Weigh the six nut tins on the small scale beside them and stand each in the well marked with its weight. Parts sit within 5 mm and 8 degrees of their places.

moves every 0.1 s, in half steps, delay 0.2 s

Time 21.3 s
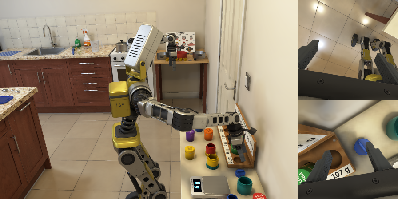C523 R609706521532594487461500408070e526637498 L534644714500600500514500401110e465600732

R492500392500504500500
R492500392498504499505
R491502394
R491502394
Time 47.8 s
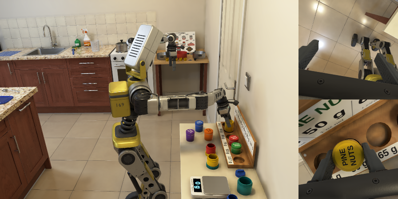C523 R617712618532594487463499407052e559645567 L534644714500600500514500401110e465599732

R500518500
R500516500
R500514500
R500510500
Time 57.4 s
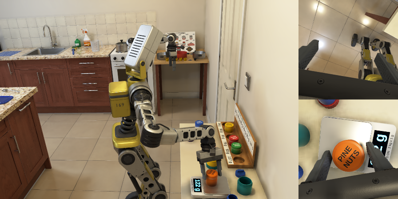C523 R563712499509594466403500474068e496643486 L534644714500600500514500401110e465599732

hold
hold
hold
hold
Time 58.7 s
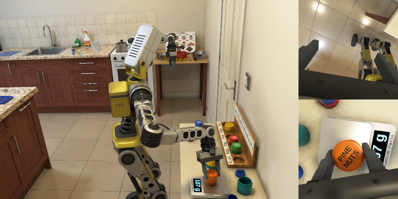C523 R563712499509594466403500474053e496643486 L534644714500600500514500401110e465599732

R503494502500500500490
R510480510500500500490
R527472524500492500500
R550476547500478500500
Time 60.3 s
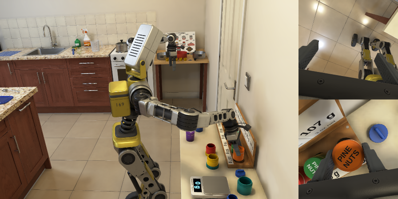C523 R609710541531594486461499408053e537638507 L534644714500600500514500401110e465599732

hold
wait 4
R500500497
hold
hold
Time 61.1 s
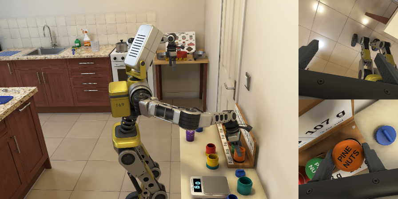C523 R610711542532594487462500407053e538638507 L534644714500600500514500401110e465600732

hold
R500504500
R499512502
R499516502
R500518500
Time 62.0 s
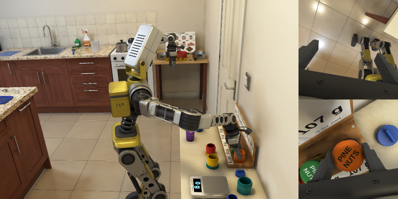C523 R610716542532594487462500407053e539640508 L534644714500600500514500401110e465600732

R500504500
hold
hold
R500500500500500500510
R500500500500500500508
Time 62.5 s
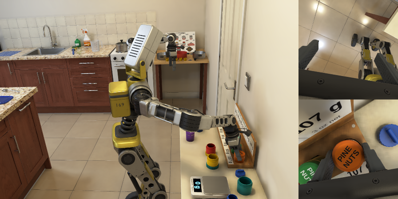C523 R610718542532594487462500407053e539641508 L534644714500600500514500401110e465600732

hold
hold
R500488500
R500466500
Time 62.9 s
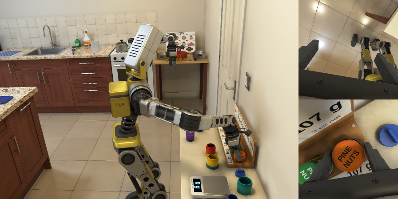C523 R610718542532594487462500407061e539641508 L534644714500600500514500401110e465600732

R496450502
R492448509
R478460524500500500503
R459480545
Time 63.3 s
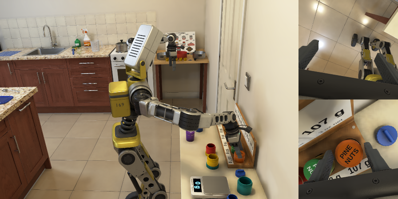C523 R609710542532594487462500407061e537638507 L534644714500600500514500401110e465600732

R442494562
R430500576500502500500
R424502581500502500504e518494520
R421502582502502501500e522490525
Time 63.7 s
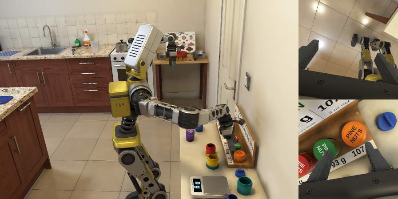C523 R600706553532594487462500407064e538637507 L534644714500600500514500401110e465600732

R423502583502502501500
R423502583
R423502583500504500505
R423500583
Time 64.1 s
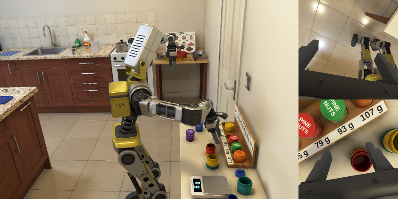C523 R583706572532594487461500408068e544635514 L534644714500600500514500401110e465600732

R423502583502502501500
R423502583502502501500
R424502581502502501505e537500597
R426502578e531502599
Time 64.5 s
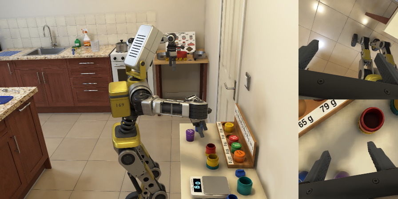C523 R566706590532594486459500409073e553636530 L534644714500600500514500401110e465600732

R441504564500502500500
R460512543
R480514522
R493508507
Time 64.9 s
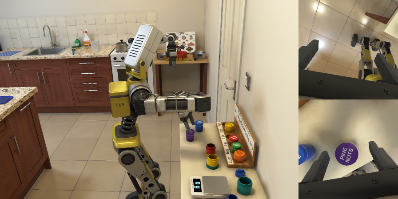C523 R552707605532594486458500409078e559638549 L534644714500600500514500401110e465600732

hold
hold
hold
R504512498
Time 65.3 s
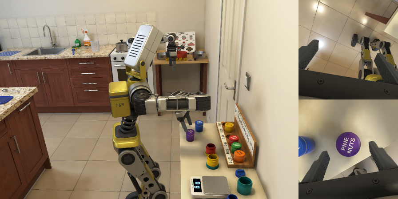C523 R550708607532594486458500409078e559639550 L534644714500600500514500401110e465600732

R508524496
R513536495499500502500
R515542493
R512536494
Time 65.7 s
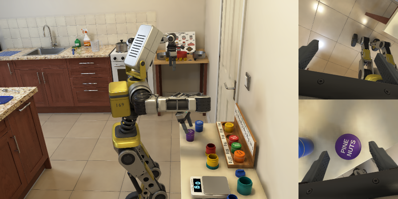C523 R552713606531594485458500409078e559641550 L534644714500600500514500401110e465600732

R508524496
R504512498
hold
hold
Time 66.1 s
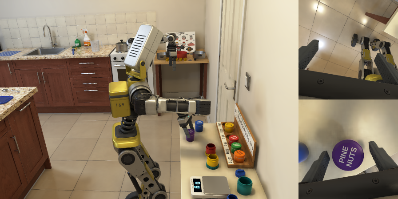C523 R554719605531594485458500409078e559644549 L534644714500600500514500401110e465600732

R500500500502500501460
R500500500500500500460
R500500500500500500460
R499500502500500500490
R500500500500500500490
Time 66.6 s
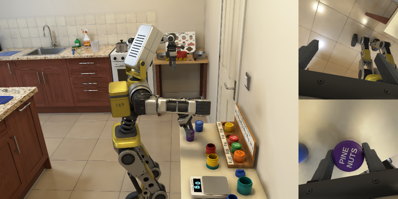C523 R554719605531594485458500409052e559644548 L534644714500600500514500401110e465600732

R500500500500500500490
hold
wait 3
R501480498
R502458494500502500500
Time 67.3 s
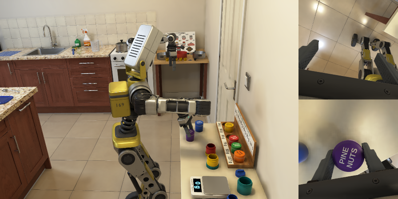C523 R553719605531594486458500409052e559644548 L534644714500600500514500401110e465600732

R507436480500504500500
R509426462500506500500
R516434435500512500500
R521452414500520500500
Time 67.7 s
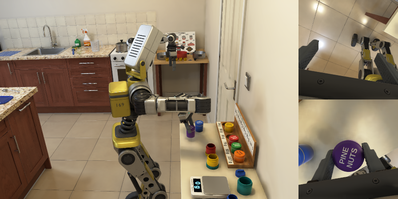C523 R555706601530594485455500410052e557637542 L534644714500600500514500401110e465600732

R524472402498526499500
R525486398497528500500
R523494397499530502500
R520498394500532500500
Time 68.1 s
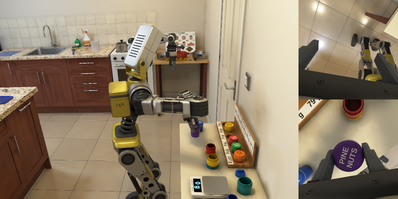C523 R559699581527594480440500420052e548633521 L534644714500600500514500401110e465600732

R517498392498534499500e431502418
R514498393498534499500e429504431
R510498395498534499500e427508437
R507498393498532499500
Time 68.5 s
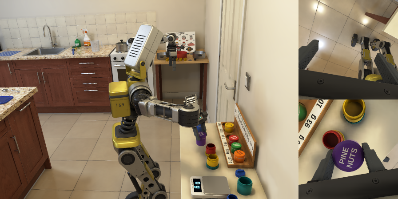C523 R563699557521594474422500437052e533634503 L534644714500600500514500401110e465600732

R505498391500532500500
R502498392500532500500
R501498393498528499500
R500500395497526500500
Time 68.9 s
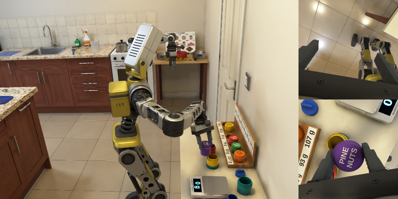C523 R564698533514594469409500458052e515638492 L534644714500600500514500401110e465599732

R498504394499522502500
R499512397500516500500
R499526407498508499500
R500536422498504499500
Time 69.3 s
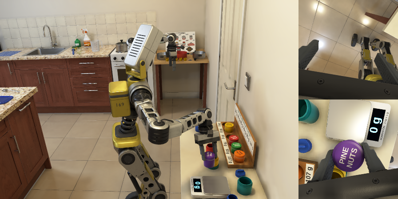C523 R563700510509594467403500474052e500641487 L534644714500600500514500401110e465599732

R502540452
R500536478
R500522493
hold
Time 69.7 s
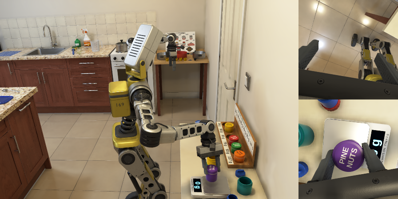C523 R563708498508594467403500476052e495642486 L534644714500600500514500401110e465599732

hold
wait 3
R500498503
hold
R502500501
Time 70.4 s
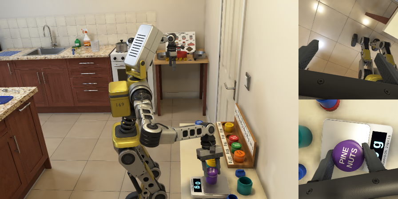C523 R563709498508594467403500476052e495642486 L534644714500600500514500401110e465599732

hold
hold
R500506500
R500514500
R500516500
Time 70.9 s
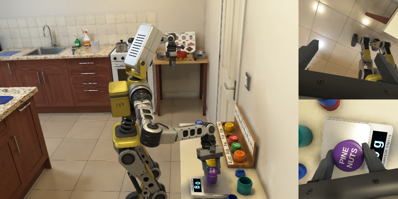C523 R563709498508594467403500476052e495642486 L534644714500600500514500401110e465599732

R500514500
R500508500
R500504500500500500515
hold
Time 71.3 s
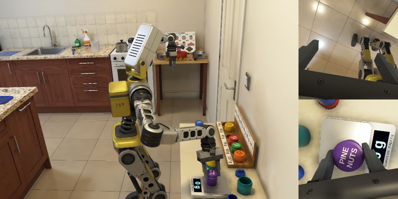C523 R563712498508594467403500476052e496642486 L534644714500600500514500401110e465599732

hold
hold
hold
hold
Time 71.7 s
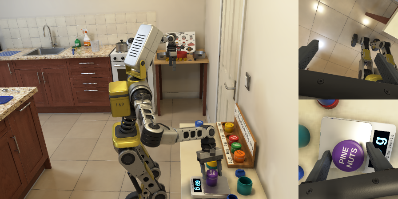C523 R563712498508594467403500476067e496642486 L534644714500600500514500401110e465599732

hold
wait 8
R500500500500500500460
R500500500500500500460
R500500500500500500460
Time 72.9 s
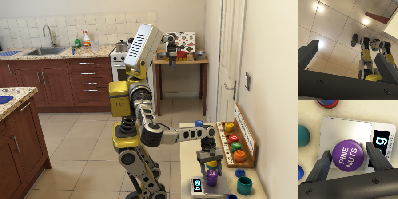C523 R563712498508594467403500476067e496642486 L534644714500600500514500401110e465599732

R500500500500500500490
R500492503500500500490
R503474509500500500490
R513458526500496500500
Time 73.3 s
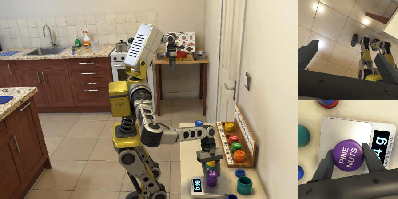C523 R563712498508594467403500476052e496642486 L534644714500600500514500401110e465599732

R528452554500488500500
R540456579500482500500
R546466591500476500500
R549476598500472500500e580478529 Le501500498
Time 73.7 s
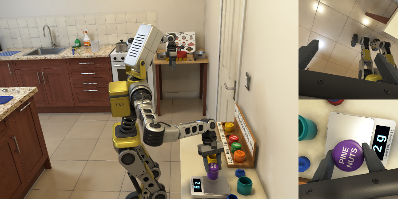C523 R568703507511594467405500470052e504641488 L534644714500600500514500401110e465599732

R550482600500468500500e581474534
R552482600500466500500e579476540
R551486599502466501500e576482545
R551484599500464500500e571482549
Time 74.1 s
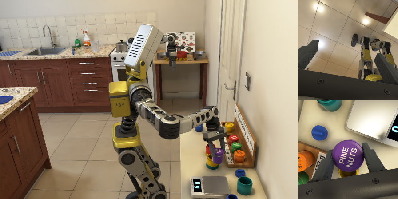C523 R579698528517594470414500449052e521636495 L534644714500600500514500401110e465599732

R550484600500464500500e567482554
R550484600500464500500e562480558
R551484601501464498500
R550484600501466498500
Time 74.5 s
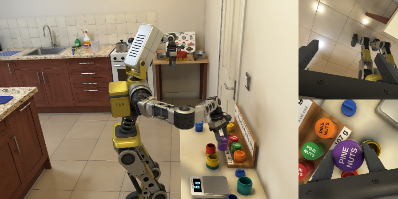C523 R590695550524594476430499428052e537632507 L534644714500600500514500401110e465599732

R548484602500468500500
R550488600500470500500
R550494600500472500500
R547508596501478498500
